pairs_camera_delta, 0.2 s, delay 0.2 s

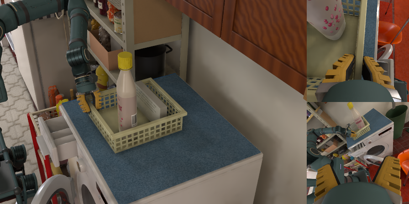R -655 -21 1073, 73 14 67, 31 81 -50, 87. L -225 25 1477, 26 97 3, -89 25 -37, 12. Camera 941, 0 -82 -57

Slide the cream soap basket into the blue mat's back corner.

R: position x=+1 y=+0 z=+0 | L: position x=+69 y=+15 z=-23 rotation rx=-0.4 ry=+1.1 rz=+0.3 grip=-6
